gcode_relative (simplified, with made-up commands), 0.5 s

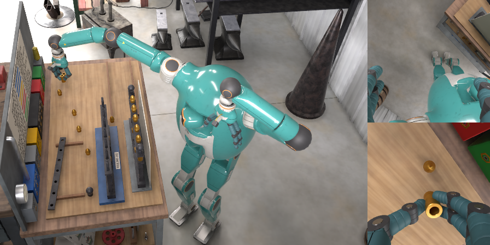R 259 -794 951, -1 -1 -100, 22 -97 1, 8, tips 0 -11 142, 12 13 145, -12 15 146. L 276 207 1275, 0 0 -100, 0 -100 0, 126, tips 0 75 145, 12 -74 147, -12 -74 147. Base. Camera 1212 689 2446, -55 -39 -73, -63 78 6

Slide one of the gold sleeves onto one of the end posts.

T1 G91 G1 X48.4 Y77.5 Z30.5 A-0.4 B0.3 C1.6 S0.0
T1 M100 (middle) 0.0 -0.8 -1.0
